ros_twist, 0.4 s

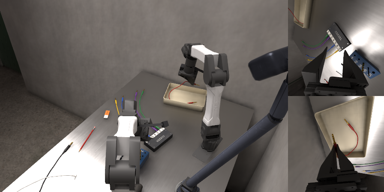R 323 -563 120, 16 -17 -97, -30 93 -21, 7. L 258 -90 133, 9 -61 -79, -45 68 -58, 50. Camera -181 523 933, 49 -61 -62, -77 -64 2

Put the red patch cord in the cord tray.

right_twist: {linear: {x: -0.028, y: -0.013, z: -0.169}, angular: {x: 0.30, y: 0.33, z: -0.02}}
right_gripper: {position: 0.002}
left_twist: {linear: {x: 0.000, y: 0.000, z: 0.000}, angular: {x: 0.00, y: 0.00, z: 0.00}}
left_gripper: {position: 0.050}
